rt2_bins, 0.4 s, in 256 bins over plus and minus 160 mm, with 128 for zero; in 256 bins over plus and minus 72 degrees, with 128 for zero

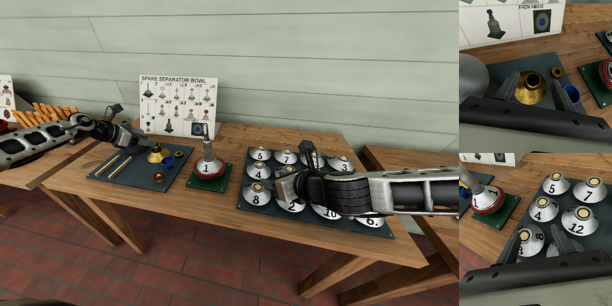R 451 -37 96, 62 45 -64, 59 -81 0, 57. L 544 458 91, 67 -35 -65, -46 -89 1, 60. Camera 123 20 444, 75 18 -63, 23 -97 0

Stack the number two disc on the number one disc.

0 125 79 123 128 128 127 122 128 128 128 128 128 128 117
